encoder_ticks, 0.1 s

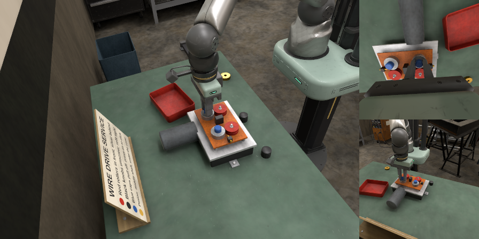R joints -8 34 23 93 -15 57 35, 541 225 99, -1 0 -100, 1 -100 0, 19. Torso joints 505. Camera 727 765 648, -13 -69 -71, -95 30 -12
1962,2433,2311,3104,1878,2694,2447,19,505

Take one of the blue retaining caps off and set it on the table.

1964,2420,2315,3090,1885,2720,2441,0,505
